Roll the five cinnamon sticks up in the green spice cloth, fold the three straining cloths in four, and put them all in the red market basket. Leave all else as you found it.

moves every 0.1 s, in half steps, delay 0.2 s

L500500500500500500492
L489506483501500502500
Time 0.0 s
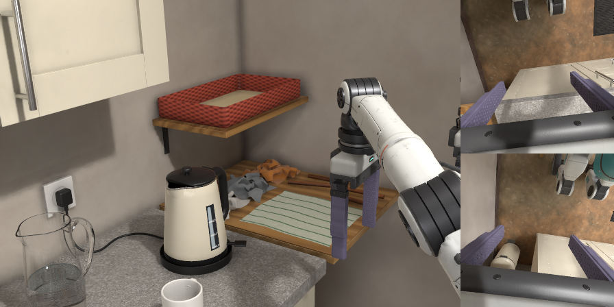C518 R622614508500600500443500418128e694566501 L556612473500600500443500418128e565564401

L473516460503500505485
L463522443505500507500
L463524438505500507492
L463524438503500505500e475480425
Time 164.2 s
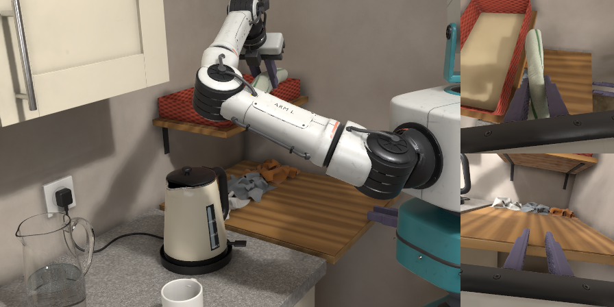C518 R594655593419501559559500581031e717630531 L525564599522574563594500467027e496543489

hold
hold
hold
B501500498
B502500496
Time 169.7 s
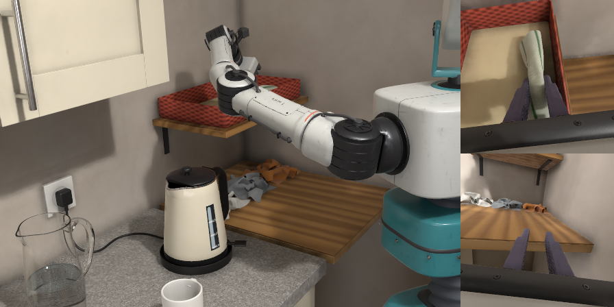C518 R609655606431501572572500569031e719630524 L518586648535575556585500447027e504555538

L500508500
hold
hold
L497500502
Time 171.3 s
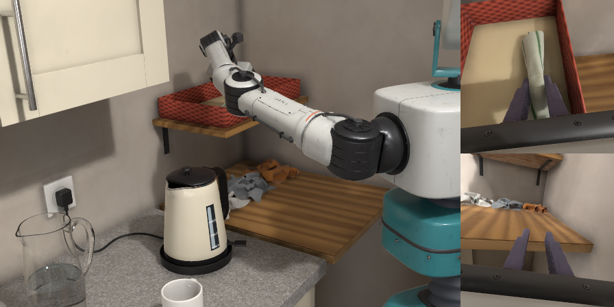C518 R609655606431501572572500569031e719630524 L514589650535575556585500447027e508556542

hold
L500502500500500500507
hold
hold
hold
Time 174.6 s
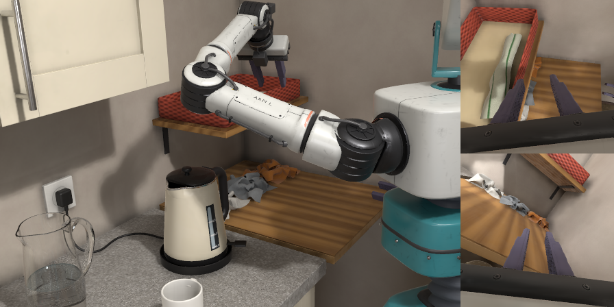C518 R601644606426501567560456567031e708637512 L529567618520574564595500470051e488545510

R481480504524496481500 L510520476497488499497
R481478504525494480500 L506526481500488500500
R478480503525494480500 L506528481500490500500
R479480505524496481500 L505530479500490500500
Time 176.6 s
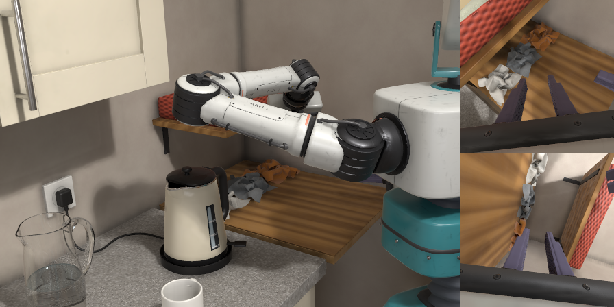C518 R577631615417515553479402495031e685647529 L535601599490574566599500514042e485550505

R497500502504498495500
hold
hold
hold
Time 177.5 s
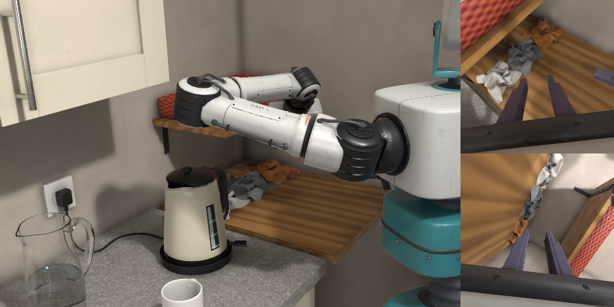C518 R574632618418523552464408482031e682646537 L535606599488575566598500518039e485552507

R476506519520488472500 L495530506500494500500
R476506519520488472500 L495530506500494500500
R476506519521486474500 L495530506500494500500
R477508520521486474500 L495530506500494500500
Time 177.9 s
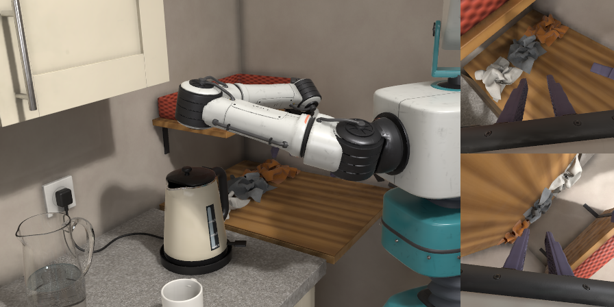C518 R568633623419533549448422465031e680643550 L533613601485574565597500523039e485554510

R477508520521484474500 L493530507500494500500
R476506519520484472500 L491530508500494500497
R476506519518484473500 L491530508500494500500
R475508520519482475500 L493530507500494500500e505508514
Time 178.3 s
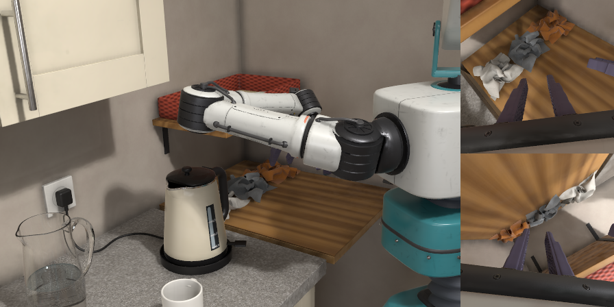C518 R563635627421541546438442447031e678638562 L532620602482574564596500527039e486557513

R476510521519482475500 L492530510500494500500e505508514
R476510521519482475503 L492528510500494500500e505512514
R476510521519480475500 L492530510500494500500e505512514
R476510521517480476500 L491530511500494500500
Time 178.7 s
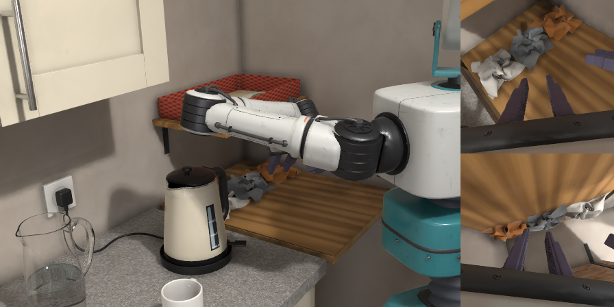C518 R558637632425550543437463432031e673630573 L530626604479574563595500532036e487559516

R477510523517480476500 L491528511500494500500
R477512523517478476500 L491528511500494500500
R476512521517478476500 L490528514
R476512521516480477500 L491528511500496500500
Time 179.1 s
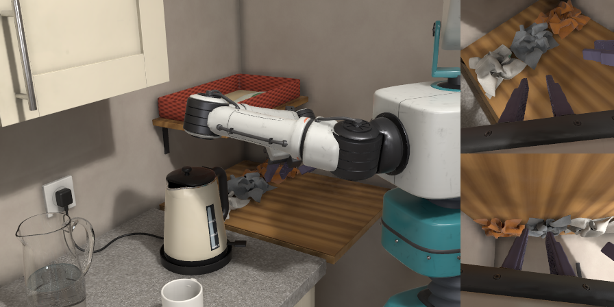C518 R553639637429559539444485419034e668622582 L528633607476575562593500536036e488562519

R486506515510488486500 L495516506
hold
R502500499
L500500500
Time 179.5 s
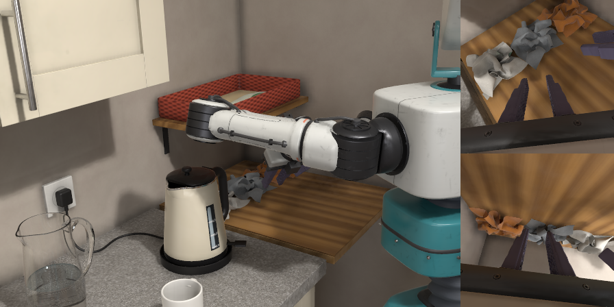C518 R549641641433564536453500412034e661615587 L527638609474575561592500539036e489565521

hold
Re490516485
Re478532471
R499500498e469536465
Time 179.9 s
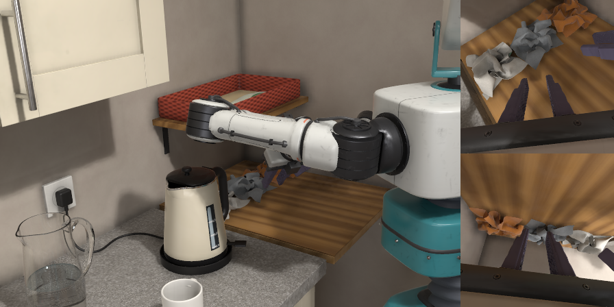C518 R549641640433564536453500412034e661615587 L527638609474575561592500539036e489565521

Re468534464
Re464532462
Re461528461
Re470518470
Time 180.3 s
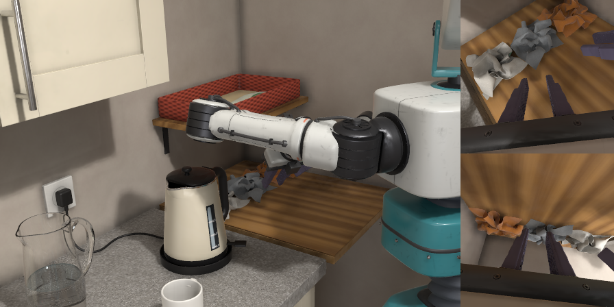C518 R549641640432564536453500412034e655622580 L527638609474575561592500539036e489565521

hold
R501502502
hold
hold
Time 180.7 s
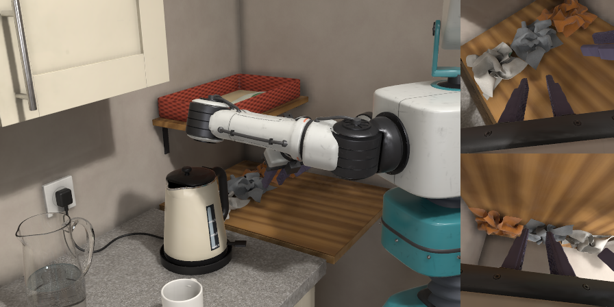C518 R549641640432564536453500412034e650626574 L527638609474575562592500539036e489565521

R497502499500500500497 L499502503500498500497
R486510507499498498500 L493512515500496500500
R471518518 L485524527500496500500
R466522521498500497500 L479530534500496500500
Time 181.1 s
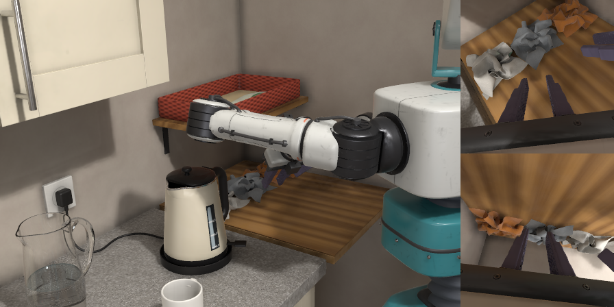C518 R548642640433564536453500412034e650626574 L526638609474575561592500539036e489565521

R466522521499500496497 L479530534500494500500
R466522521499500496500 L482530534502494499497
R467522520 L482530534502494499500e516510523
R465522519499498498500 L481530532500496500497e516508523
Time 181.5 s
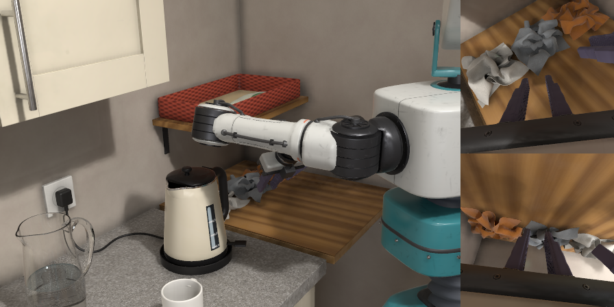C518 R541647645434567535454500411028e643621576 L522645617471575560590500543030e491569525

R466522521498498497497 L482528534501496502500
R466520521498500497500 L481530532500494500497
R469520519 L483526531500494500500
R483514511499500498500 L491516518
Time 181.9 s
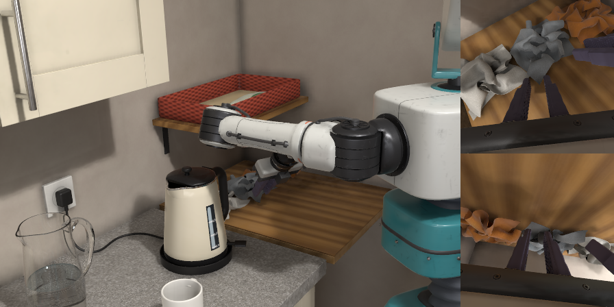C518 R533652650435569533455500411025e634614578 L518651624469574559588500547024e495572530

L499504506
hold
hold
R492506506500498500497 L497506509
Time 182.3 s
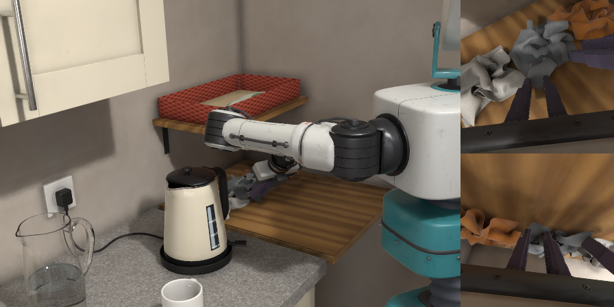C518 R530654652436570532455499411025e628606579 L516654628468575558587500549024e497574533

R486512507 L495512518
R489508505e485468503 L497510514
Re504482509
Re513488513
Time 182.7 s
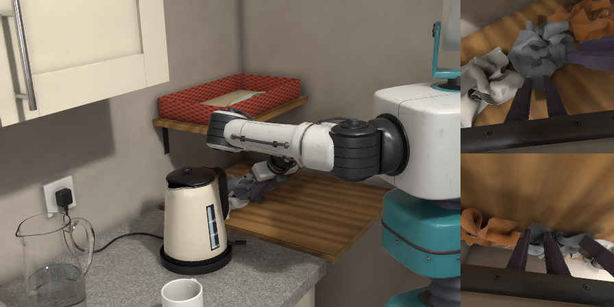C518 R528656653435570531456499410025e626603579 L516656630468575558587500549024e498575534

hold
Re511490512
Re510486515
Re508484512
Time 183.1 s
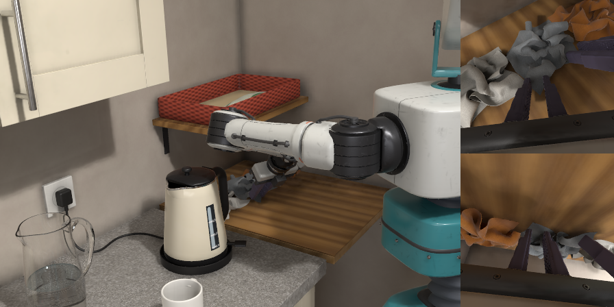C518 R528656653435569532455499410022e627600581 L516656630468574558587500549024e499575534

Re507484510
hold
Re506486508
Re505480511
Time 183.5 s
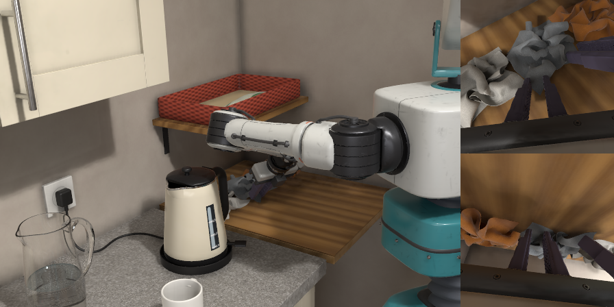C518 R528656653436570532455500410022e628597584 L516656630468574558587500549024e498575534

hold
Re502484506
Re500478507
hold
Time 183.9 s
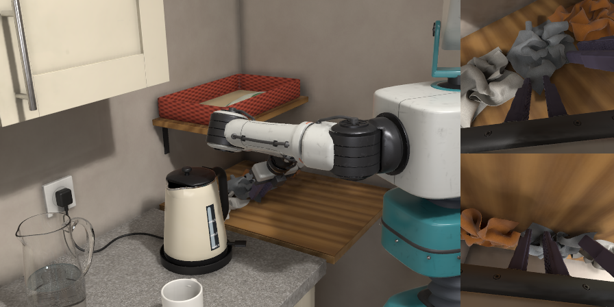C518 R528656653435569532455499410022e629594586 L516656630468574558587500549024e498575534

Re497484502
hold
Re497480502
R496502501500500500500 L499504503500500500497
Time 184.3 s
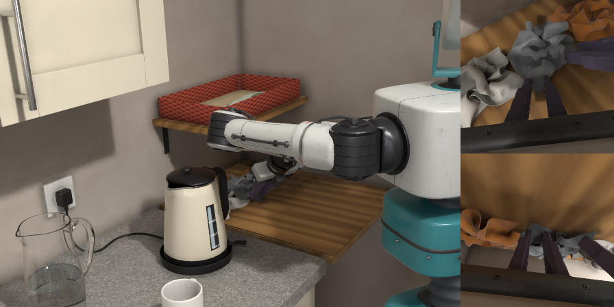C518 R528655653435569532455500410022e629590587 L516656630468574558587500549024e498575534

R491504508502498499500 L498508508
R492514503 L498510511
R497514499e470514467 L497508507
R502510499e485506486 L499506503
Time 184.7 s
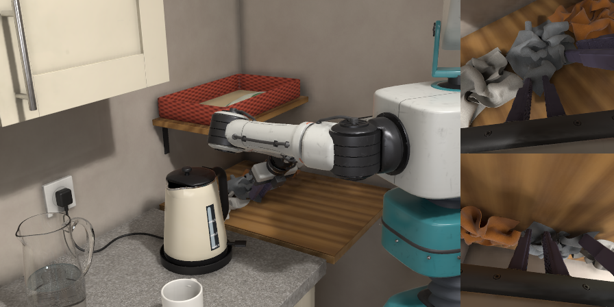C518 R527656654435570531456500410022e624589584 L516657631468574558587500549021e499576535

R503508498e502502503 L500506500
Re507502507
hold
hold
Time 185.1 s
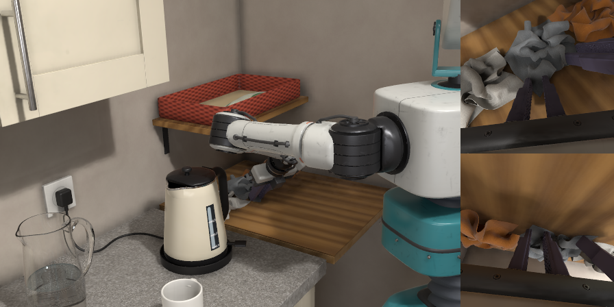C518 R527658654435569532456500410022e621591580 L515658632467574559587500549021e500577535

hold
R502506499498500501497 L500506500500500500497
L500506500500500500508
R502506499499500498500
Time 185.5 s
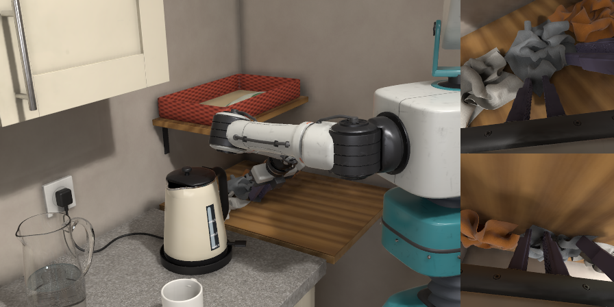C518 R527658654435569532456500410022e621591581 L515658632467574559587500549021e500577535

R500506500499500498508
R500506500499500498497
Re502500499
hold
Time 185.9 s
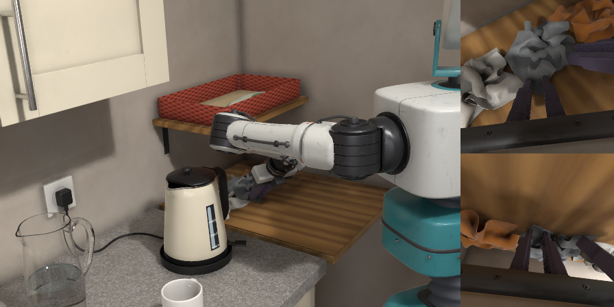C518 R527658654435569532456500410019e621591581 L515658632467574559587500549021e500577535

hold
R502506499499500498497 L499506498499500498497
hold
R502506499500500500497
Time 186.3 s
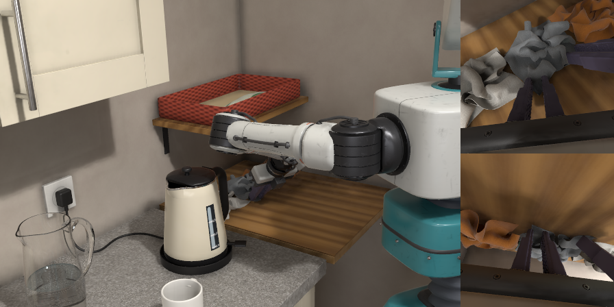C518 R527658654435569532456500410014e621591581 L515658632467574559587500549019e500577535

L500506500497500499496
R502506499499500498497
L500506500500500500497
R499506498499500498497
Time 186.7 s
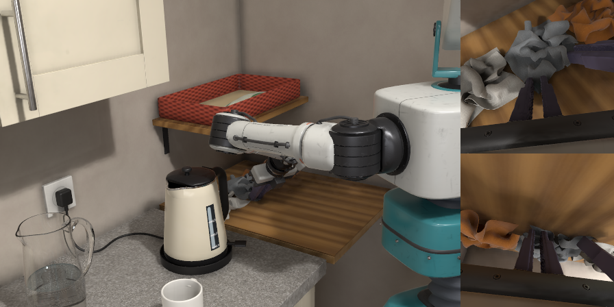C518 R527658654435569532456500410007e623591582 L515658632467574558587500549015e500577535

L500506500499500498497
hold
L500506500500500500497
hold
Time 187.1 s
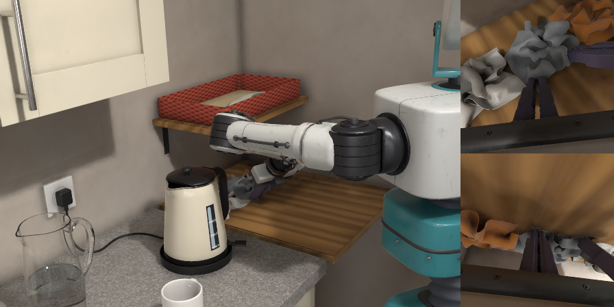C518 R527658654435569532456501410002e622591581 L515658632468574559587500549008e500577535

hold
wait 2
R504496499 L506498491497502499497
R512488492 L513490484
R519484489 L516484484500500500500
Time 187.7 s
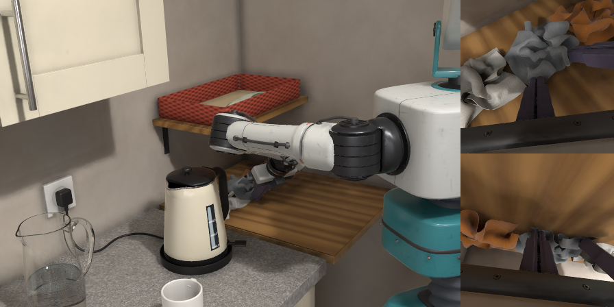C518 R527658654435569532456501410002e621591581 L515658632467574559587500549002e500577535

R523484484 L516482484500498500505
R520484484 L515484483
R517484486 L514486485500500500500
R510490490 L509490492
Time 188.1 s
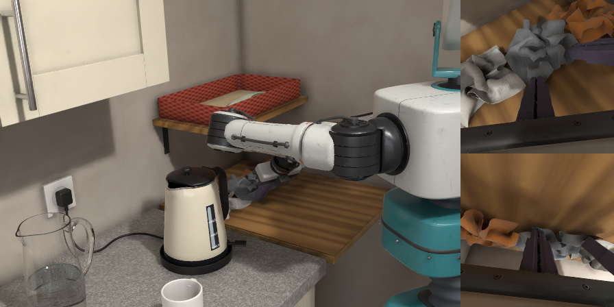C518 R530655651436570532456500410002e633584591 L519655629468574558587500548002e498575534

hold
hold
hold
hold
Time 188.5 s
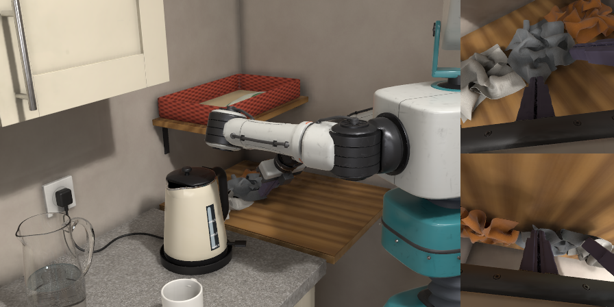C518 R533653649435570532456500410002e638579594 L521653626468574559587500548002e498574533

hold
Re503510501
Re510524500
Re510532500
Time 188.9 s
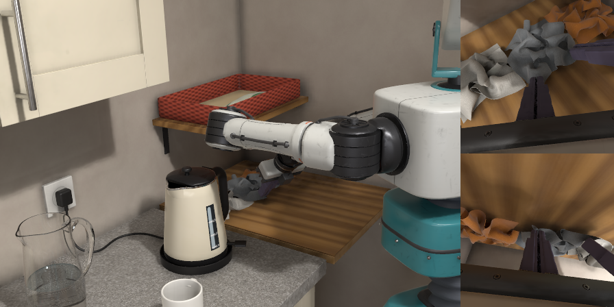C518 R533653649435570531456500410002e638580594 L521653627468574559587500548002e498574534

Re511534498
Re509536496
Re508536494
Re504536492
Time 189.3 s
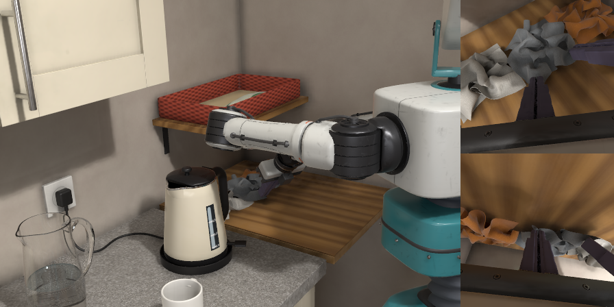C518 R533653649436570531456500410002e640586593 L521653627468574559587500548002e498574534

Re502536489
Re501534487
Re497534485
Re494534485
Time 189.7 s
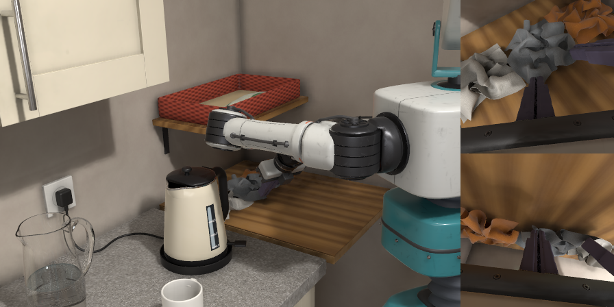C518 R533653649436570531456500410002e641594592 L521653627468574559587500548002e498574534

Re492534481
Re489532481
Re488530479
Re484528477
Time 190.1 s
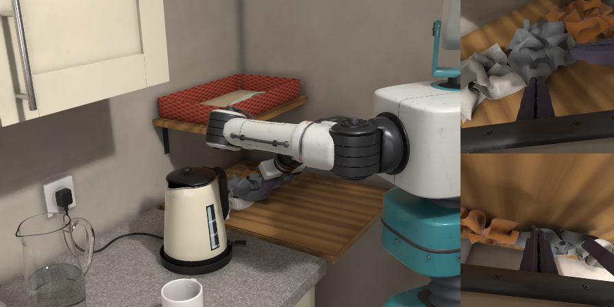C518 R533653649436570531456500410002e640601588 L521653627468574558587500548002e498574534

Re483526475
Re480524475
Re479520473
Re479516476
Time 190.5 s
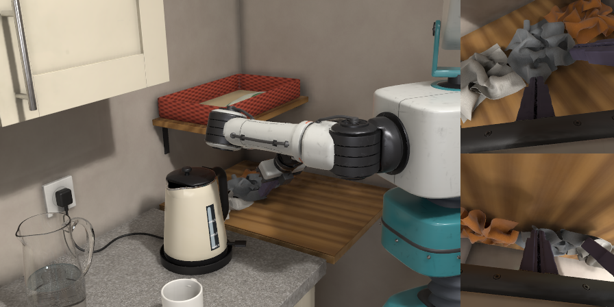C518 R533653649435570531456500410002e636607583 L521653627468574559587500548002e498574534

hold
hold
hold
R526484485501502502500 L521486481
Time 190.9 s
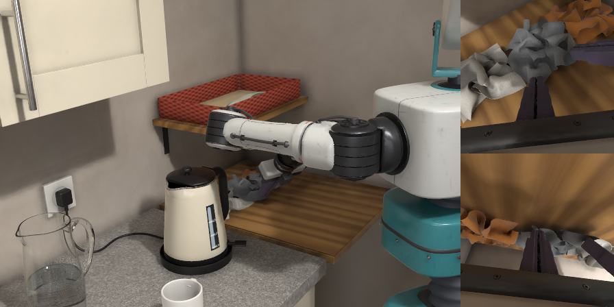C518 R533653649435570531456500410002e633611579 L521653626468574558587500548002e498574534

R552470467 L540470463499502498500e494476495
R564466459499502503500 L547462456
R558462461499502503500 L546462457497500499500
R554462466501502502500 L541462460496500498500
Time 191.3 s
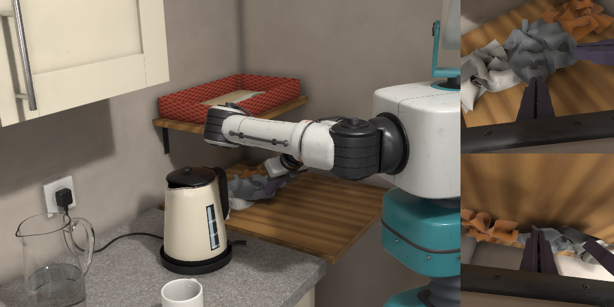C518 R540648645435569533455500411002e639617578 L526648621469574559588499548002e497572533

R552458467501502502500 L539458461
R551456468499502503500 L536456461497500499500
R546454471499502503500 L533452463497500499500
R536446478499502503500 L523444467496502498500e501462494
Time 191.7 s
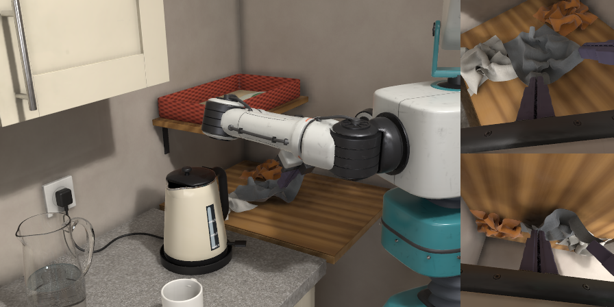C518 R552639637435567535453500412002e651625575 L535640612470576558588499547002e497568532

R527432486502504503500e505494507 L515434468496500498500
R525424490502504503500e498488511 L510426469494500499500
R523422491501504504500 L507424471494500499500
R521424495501504504500 L506424474495500496500
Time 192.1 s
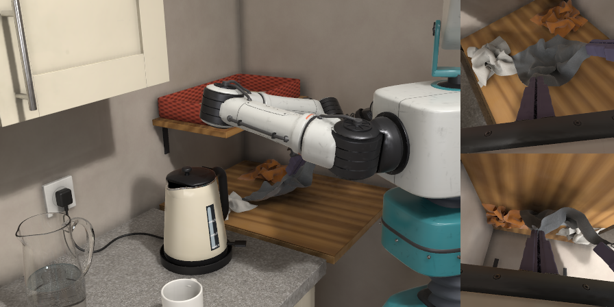C518 R560626633434565537451500413002e656627575 L540626604471578556588500547002e496560530

R517428496502504503500 L503428476496500498500
R508434502 L497434485
R499442506 L490442492
R496446508500502500500 L488448496
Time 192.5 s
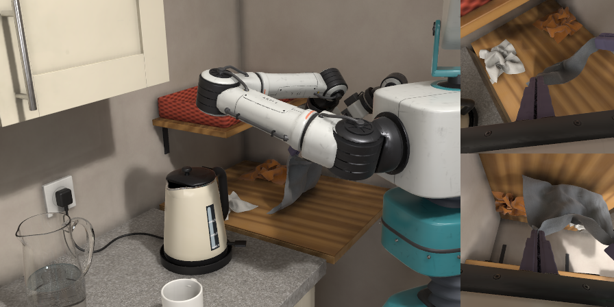C518 R564610632433562540448500414002e655622579 L541610599472580554588500547002e495552526

R493448507 L487448499e498474482
R493448507 L486448500
R492450510501500502500 L486450500501500502500
R488452511 L482454502
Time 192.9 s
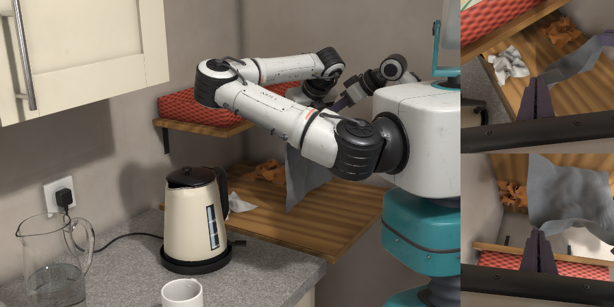C518 R563597634434563541448500415002e651615584 L538597598472580554588500547002e494546522

R488458511501502502500 L483458504
R493474507 L491474504
hold
L500500500503500501500
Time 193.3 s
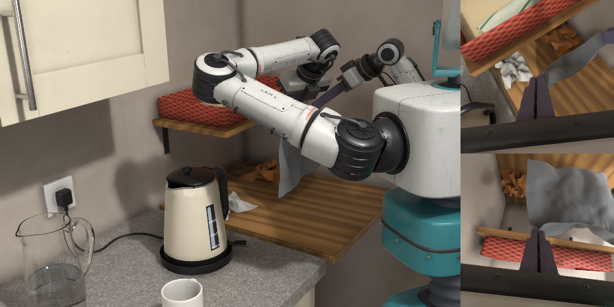C518 R561588636433562542447500415002e647607588 L535588599471579554588500547002e493543519

L500500500
hold
R500500500
hold
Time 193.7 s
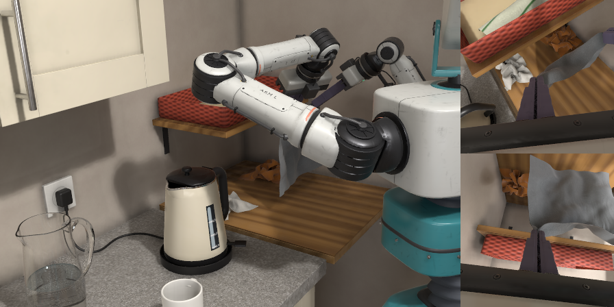C518 R561587636433562542447500415002e646606588 L535587599471579555588500547002e493543518

hold
hold
hold
hold
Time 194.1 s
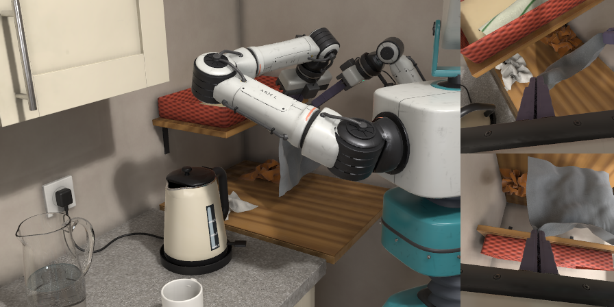C518 R561587636433562542447500415002e646606588 L535587599471579555588500547002e493543519

hold
hold
hold
hold
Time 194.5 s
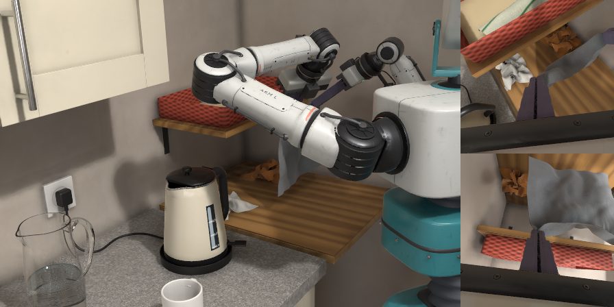C518 R561587636433562542447500415002e646606588 L535587599471579555588500547002e493543519

hold
hold
hold
hold
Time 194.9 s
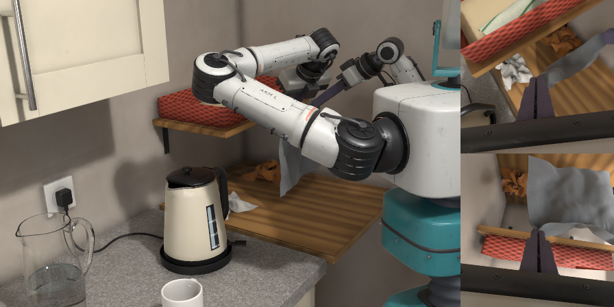C518 R561587636433562542447500415002e646606588 L535587599471579555588500547002e493543519

hold
hold
hold
R483512514 L480510509500498500500
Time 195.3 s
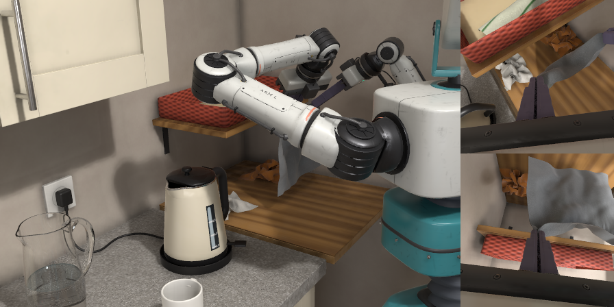C518 R561587636433562542447500415002e646606588 L535587599471579555588500547002e493543519

R466522528499500498500 L459522521
R460528530 L454528524499498498500
R463528528499500498500 L458528519
R470528523 L465526516501498502500
